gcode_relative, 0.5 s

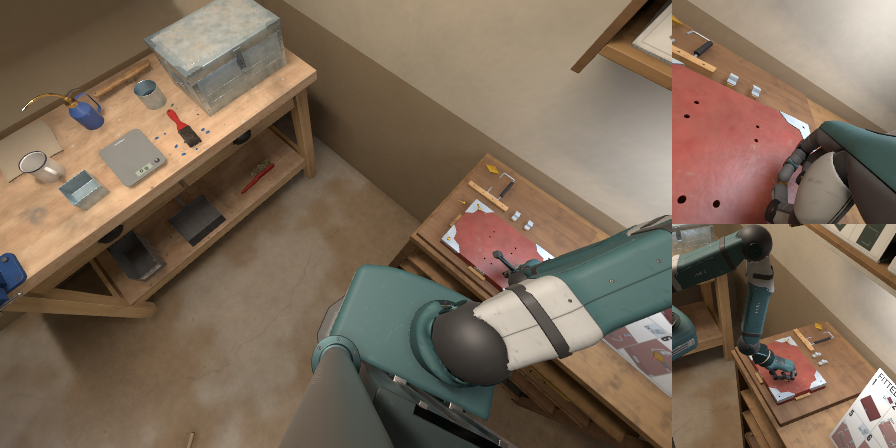R 375 -248 54, 8 2 -100, 69 -73 4, 0, tips 17 34 107, 19 53 108, 6 43 70. Camera -9 195 907, 33 15 -93, 41 -91 0

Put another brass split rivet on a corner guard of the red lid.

G91 G1 X4.2 Y2.8 Z-0.7 A3.9 B-1.3 C-4.7 S0.0
M100 (index) 0.0 -1.3 0.1
M100 (middle) 0.1 0.0 -1.1
